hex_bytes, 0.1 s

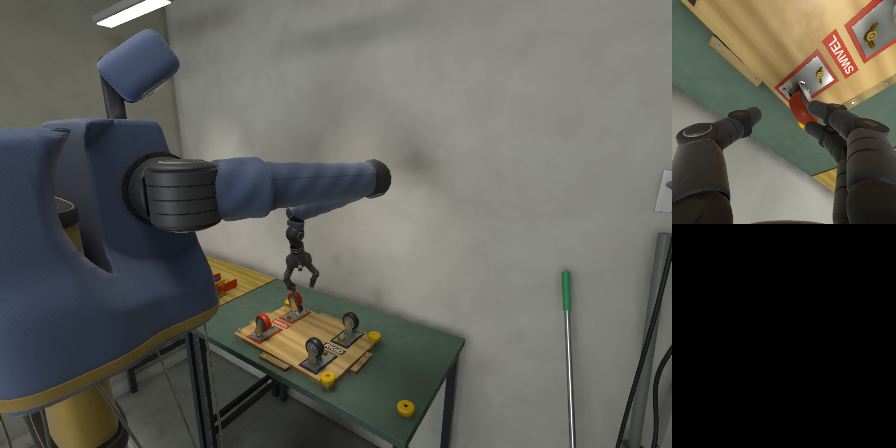R -156 650 1389, 6 97 22, -99 8 -11, 59, tips 0 -42 176, 15 40 178, -15 40 178. Base. Camera 826, 0 26 97, 100 1 0

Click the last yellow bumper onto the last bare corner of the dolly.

9377787B58707646EF9B8800800800800800800800800800800800800
